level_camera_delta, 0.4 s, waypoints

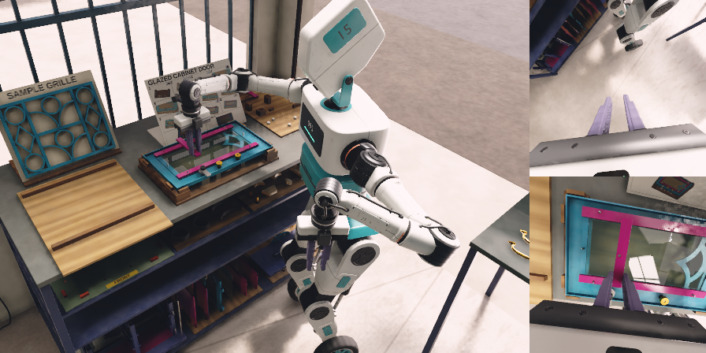R -226 1006 1439, 2 100 0, 77 -2 64, 21. L 182 955 839, 0 100 0, 100 0 4, 27. Base. Camera 1123, 3 61 79, 100 -4 0

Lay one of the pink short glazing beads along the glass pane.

R434513442500500502479 L500500500500500500500 B500500500
